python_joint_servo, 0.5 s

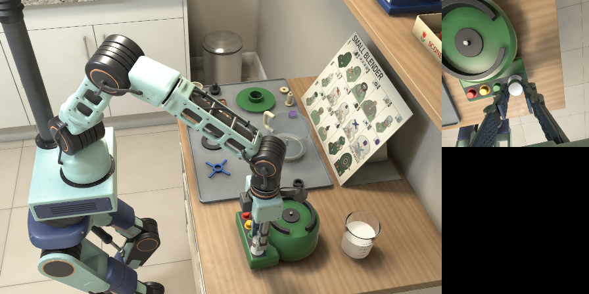R joints 53 31 24 94 -14 58 -28, 450 -299 103, -1 1 -100, 6 -100 -1, 28. Torso joints 336. Base. Camera 246 -964 1080, 12 71 -70, 99 -16 0
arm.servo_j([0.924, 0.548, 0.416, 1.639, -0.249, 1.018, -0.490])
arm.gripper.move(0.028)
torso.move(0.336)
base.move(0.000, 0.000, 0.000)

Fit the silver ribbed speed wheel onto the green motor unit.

arm.servo_j([0.921, 0.552, 0.413, 1.645, -0.252, 1.006, -0.485])
arm.gripper.move(0.000)
